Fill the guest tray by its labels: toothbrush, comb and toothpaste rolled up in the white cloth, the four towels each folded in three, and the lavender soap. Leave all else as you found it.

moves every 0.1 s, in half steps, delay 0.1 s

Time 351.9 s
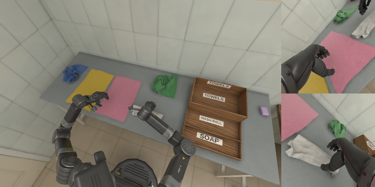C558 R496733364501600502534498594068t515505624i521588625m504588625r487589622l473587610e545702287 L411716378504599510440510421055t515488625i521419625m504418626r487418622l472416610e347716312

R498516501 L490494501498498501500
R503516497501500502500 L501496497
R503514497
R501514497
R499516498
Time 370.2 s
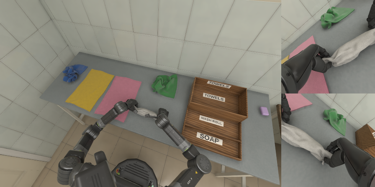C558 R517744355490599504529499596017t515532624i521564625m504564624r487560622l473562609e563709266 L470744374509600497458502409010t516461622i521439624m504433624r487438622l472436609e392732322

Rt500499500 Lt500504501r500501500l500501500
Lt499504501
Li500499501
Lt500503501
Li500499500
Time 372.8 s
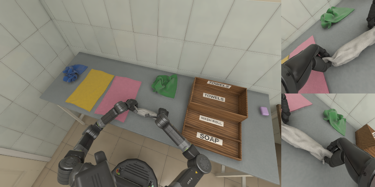C558 R517743355490599504529499596014t515534623i521565626m504562624r488558622l472560609e563708267 L470744374509600497458501409003t516458622i521441624m504438624r487442621l472440609e392732322

R499476498t500506499i500493498 L499476498
R498472501t500502500i500495499m500501501 L497472499t500496499
R500468500 L497468499
R499468498l500499500 L499468498i500503499
R499478498t500504499i500495499m500499500r500499500 L499478498i500504499m500501500r500501500
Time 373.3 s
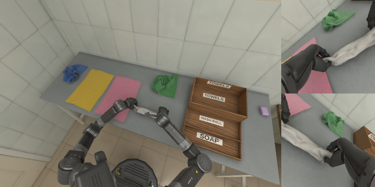C558 R517737355490599504529499596015t515533624i521564626m504562625r488558622l472560609e564706268 L470737374509600497458501409003t516457622i521441624m504438624r487442621l472440609e393729324

hold
hold
Ll500501500
R499496498 L499496498
R501486502504500499500 L501488502503500497500m500501500
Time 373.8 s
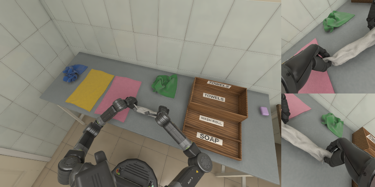C558 R517735355490599504529499596014t515533624i521564626m504562625r488557622l472559609e564705268 L470735374509600497458501409002t516457622i521441625m504439624r487443621l472441609e394728325

R502476506510500497500 L501478504509500495500
R502472508511500496500 L500472506511498496500
R502472508511500495500e504486501 L502470506511500496500t500496499
R504472507511500495500 L502472508511500495500
R503472510511500496500 L502472508511500495500
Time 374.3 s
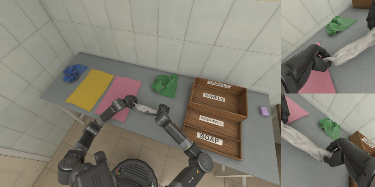C558 R518729357494599512529490595014t515533624i521564626m504562625r488557622l472559609e564703269 L471729376513599505458510410002t516457622i521441625m504439625r487443621l472441609e393727326

R502472508511500496500 L502472506511500496500t500495499i500505499r500501500
R502472508511500496500 L502472506511500496500t500495498m500502499
R501482504508500498500 L501482504l500501500
Lr500501500
hold
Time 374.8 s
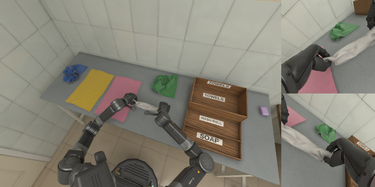C558 R519723360496598521529481594014t515533624i521564626m504562625r488557622l472559609e565701268 L471724378516598513459518411002t516457622i521442625m504439624r487444621l472442609e393726326

R499498498 L499498498502500499500t500494498m500502500
hold
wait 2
Li499506498
B500499500
Ll501501500 B500498500
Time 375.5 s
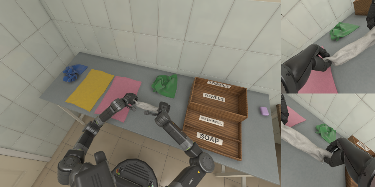C558 R519723360496598521529481594014t515533624i521564626m504562625r488557622l472559609e565701268 L471724378516598514459519411002t516457622i521442625m504440625r487445621l472442609e393726326

B500497500
B500497500
B500496500
B500495500
B500495500
